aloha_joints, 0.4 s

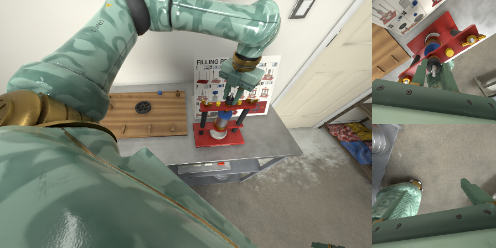R joints 21 68 -48 94 83 -72 43, 351 -449 722, 0 0 -100, 0 -100 0, 110. L joints 112 33 -101 99 134 -103 93, 481 136 1049, -1 0 -100, -7 -100 0, 28. Torso joints 333. Base. Head 40 55. Camera 124 46 1358, 44 37 -82, 64 -77 0
[1.948, 0.568, -1.765, 1.734, 2.340, -1.791, 1.621, 0.26, 0.358, 1.178, -0.833, 1.637, 1.442, -1.259, 0.750, 1.00, 0.333, 0.000, 0.000, 0.000, 0.695, 0.954]

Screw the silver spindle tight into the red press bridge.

[1.813, 0.581, -1.586, 1.734, 2.329, -1.956, 0.845, 0.14, 0.358, 1.180, -0.833, 1.639, 1.443, -1.258, 0.750, 1.00, 0.332, 0.000, 0.000, 0.000, 0.695, 0.954]
